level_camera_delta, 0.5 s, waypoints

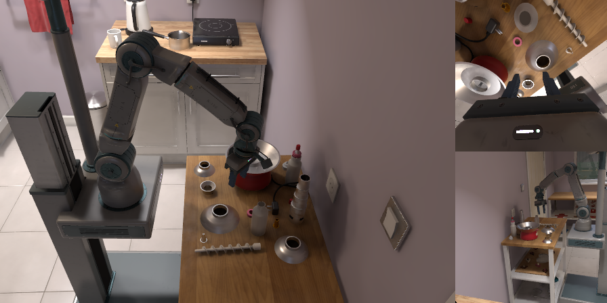R 61 790 842, -10 99 10, -65 1 -76, 48. Base. Camera 975, 2 63 78, 100 -4 0

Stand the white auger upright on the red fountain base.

R489507459511568507500 B500500500
